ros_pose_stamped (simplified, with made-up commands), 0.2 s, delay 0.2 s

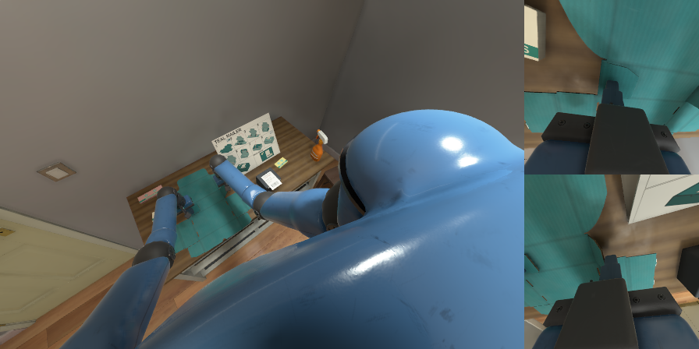R 579 -150 64, 0 -2 -100, -2 -100 2, 0. L 585 77 18, 0 -12 -99, -3 -99 12, 0. Base. Camera 83 -41 908, 45 -31 -84, -57 -82 0
right_pose: {position: {x: 0.5792, y: -0.1497, z: 0.0641}, orientation: {x: 1.000, y: -0.011, z: 0.002, w: 0.012}}
right_gripper: {position: 0.0000}
left_pose: {position: {x: 0.5849, y: 0.0774, z: 0.0180}, orientation: {x: 0.998, y: -0.014, z: 0.001, w: 0.060}}
left_gripper: {position: 0.0000}
base: {forward: 0.0000, left: 0.0000, turn_left: 0.000}

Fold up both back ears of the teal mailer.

right_pose: {position: {x: 0.5813, y: -0.0981, z: 0.0406}, orientation: {x: 0.999, y: -0.011, z: 0.001, w: -0.030}}
left_pose: {position: {x: 0.5846, y: 0.0766, z: 0.0107}, orientation: {x: 0.998, y: -0.012, z: 0.000, w: 0.060}}
base: {forward: 0.0000, left: 0.0002, turn_left: 0.001}
